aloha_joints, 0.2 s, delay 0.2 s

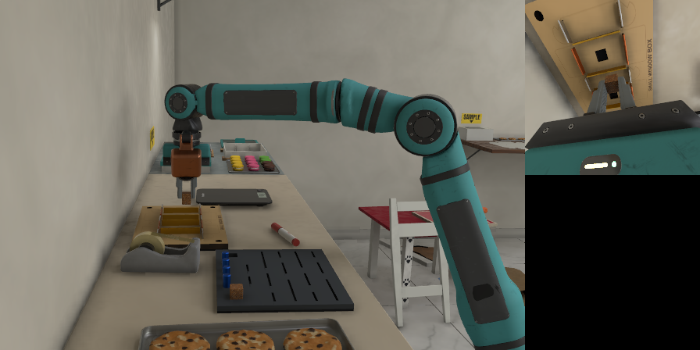R joints 45 17 76 0 87 -117, 607 -543 87, 0 0 -100, -95 31 0, 21. Base. Camera 999 682 404, -43 -88 -20, -90 43 3
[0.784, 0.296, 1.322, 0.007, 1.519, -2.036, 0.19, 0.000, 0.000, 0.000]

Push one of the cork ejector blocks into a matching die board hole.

[0.817, 0.350, 1.285, -0.001, 1.502, -2.073, 0.00, 0.000, 0.000, 0.000]
